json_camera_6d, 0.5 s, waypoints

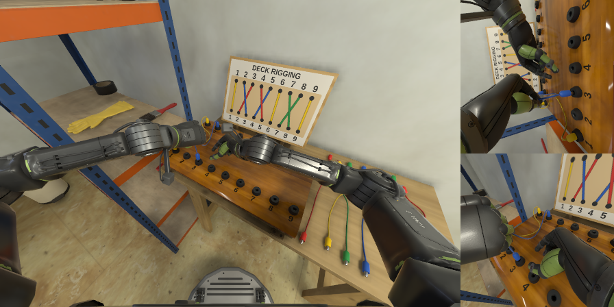R -63 -2 579, -72 45 53, 8 -71 70, 16, tips 15 26 124, 15 69 125, 6 44 74, -10 40 66, -21 39 59. L -131 -46 553, -24 -3 97, -94 24 -23, 0, tips 11 -46 124, 17 -52 126, 6 -46 63, -10 -43 56, -22 -42 51. Base. Head 0 46. Camera 526, 0 -69 -72
{"right": {"position": [-0.063, -0.002, 0.579], "rotation": [-0.694, -0.545, -0.471, 0.079, -0.707, 0.703], "gripper": 0.016, "thumb": [0.015, 0.026, 0.124], "index": [0.015, 0.069, 0.125], "middle": [0.006, 0.044, 0.074], "ring": [-0.010, 0.040, 0.066], "little": [-0.021, 0.039, 0.059]}, "left": {"position": [-0.131, -0.046, 0.553], "rotation": [0.228, 0.970, 0.082, -0.944, 0.241, -0.226], "gripper": 0.000, "thumb": [0.011, -0.046, 0.124], "index": [0.017, -0.052, 0.126], "middle": [0.006, -0.046, 0.063], "ring": [-0.010, -0.043, 0.056], "little": [-0.022, -0.042, 0.051]}, "base": [0.000, 0.000, 0.000], "head": [-0.001, 0.800]}

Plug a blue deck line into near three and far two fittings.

{"right": {"position": [-0.088, 0.002, 0.582], "rotation": [-0.694, -0.543, -0.473, 0.074, -0.707, 0.703], "gripper": 0.016, "thumb": [0.016, 0.026, 0.125], "index": [0.016, 0.069, 0.125], "middle": [0.006, 0.043, 0.074], "ring": [-0.010, 0.040, 0.065], "little": [-0.022, 0.039, 0.059]}, "left": {"position": [-0.132, -0.045, 0.556], "rotation": [0.224, 0.971, 0.082, -0.946, 0.237, -0.221], "gripper": 0.001, "thumb": [0.020, -0.086, 0.102], "index": [0.025, -0.015, 0.101], "middle": [0.007, -0.045, 0.063], "ring": [-0.010, -0.044, 0.056], "little": [-0.021, -0.041, 0.052]}, "base": [0.000, 0.000, 0.000], "head": [-0.001, 0.800]}
